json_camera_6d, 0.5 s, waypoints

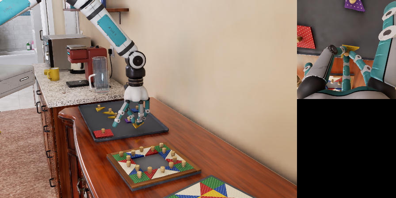R -48 87 1310, 1 96 27, 88 12 -45, 10, tips 0 -13 148, 108 -35 133, 8 11 147, -8 11 147, -108 -35 134. Camera 499, -1 -96 -28
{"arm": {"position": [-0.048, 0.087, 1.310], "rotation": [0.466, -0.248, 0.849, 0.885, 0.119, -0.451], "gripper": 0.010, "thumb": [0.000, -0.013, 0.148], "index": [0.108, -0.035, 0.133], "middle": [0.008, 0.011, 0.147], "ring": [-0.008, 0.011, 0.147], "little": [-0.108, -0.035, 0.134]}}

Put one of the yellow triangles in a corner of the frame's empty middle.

{"arm": {"position": [-0.046, 0.080, 1.210], "rotation": [0.465, -0.250, 0.849, 0.885, 0.117, -0.450], "gripper": 0.000, "thumb": [0.000, -0.008, 0.145], "index": [0.105, -0.034, 0.136], "middle": [0.005, 0.007, 0.145], "ring": [-0.006, 0.008, 0.147], "little": [-0.104, -0.034, 0.136]}}
